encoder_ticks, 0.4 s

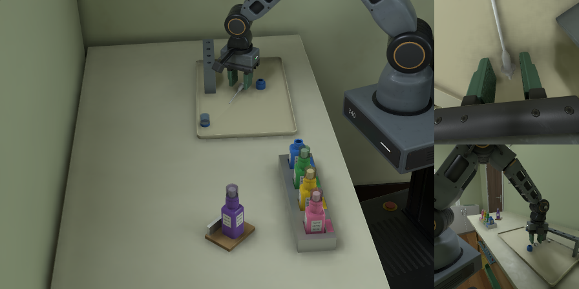R joints 34 30 107 0 43 -77, 425 -252 35, -1 0 -100, 68 -74 0, 34. Torso joints 408. Base. Camera 1086 1373 1082, -27 -76 -58, -93 36 -3
2440,2392,3262,2043,2542,1174,34,408,0,0,2048

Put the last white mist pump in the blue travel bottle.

2487,2363,3275,2043,2558,1127,21,408,0,0,2048
